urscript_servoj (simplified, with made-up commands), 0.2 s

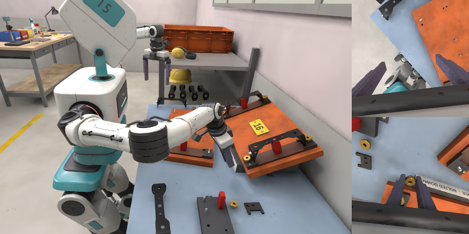R joints 109 39 -108 97 -94 65 -133, 583 -164 946, 40 9 -91, -23 97 0, 27. L joints 11 119 24 122 134 -101 100, 271 330 1109, 0 0 -100, 87 -50 0, 128. Torso joints 315. Base. Camera 328 -824 1497, 5 88 -47, 100 -3 4
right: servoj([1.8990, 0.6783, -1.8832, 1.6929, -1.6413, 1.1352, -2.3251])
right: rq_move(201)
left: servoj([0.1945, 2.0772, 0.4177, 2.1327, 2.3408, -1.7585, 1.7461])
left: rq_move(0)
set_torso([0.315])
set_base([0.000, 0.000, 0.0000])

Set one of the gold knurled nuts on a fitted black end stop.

right: servoj([1.9677, 0.7023, -1.8841, 1.8390, -1.6168, 1.1712, -2.2434])
right: rq_move(255)
left: servoj([0.1947, 2.0780, 0.4185, 2.1311, 2.3415, -1.7595, 1.7453])
set_base([0.000, 0.000, -0.0004])
